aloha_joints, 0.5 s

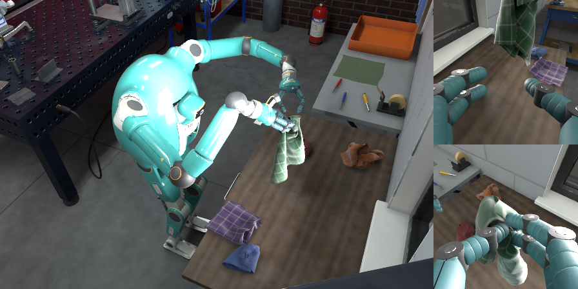R joints 73 41 -23 103 61 -81 110, 577 -58 1196, 64 52 -57, 63 -77 1, 0, tips 0 -5 142, 12 7 145, -12 7 145. L joints 50 69 -33 100 -55 43 -140, 533 157 1084, 37 -86 -35, -92 -38 -2, 43, tips 0 31 146, 12 -30 147, -12 -30 147. Torso joints 485. Base. Camera 805 -1054 2078, -33 63 -70, 90 42 -4
[0.871, 1.201, -0.584, 1.744, -0.956, 0.747, -2.449, 0.34, 0.000, 0.031, 0.146, 0.012, -0.030, 0.147, -0.012, -0.030, 0.147, 1.279, 0.723, -0.404, 1.804, 1.060, -1.413, 1.918, 0.00, 0.000, -0.005, 0.142, 0.012, 0.007, 0.145, -0.012, 0.007, 0.145, 0.485, 0.000, 0.000, 0.000]

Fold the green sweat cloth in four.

[1.022, 1.051, -0.596, 1.597, -0.950, 0.834, -2.487, 0.35, 0.000, 0.031, 0.146, 0.012, -0.030, 0.147, -0.012, -0.030, 0.147, 1.278, 0.723, -0.403, 1.804, 1.060, -1.413, 1.917, 0.00, 0.000, 0.011, 0.133, 0.012, -0.007, 0.138, -0.012, -0.007, 0.138, 0.485, 0.000, 0.000, 0.000]
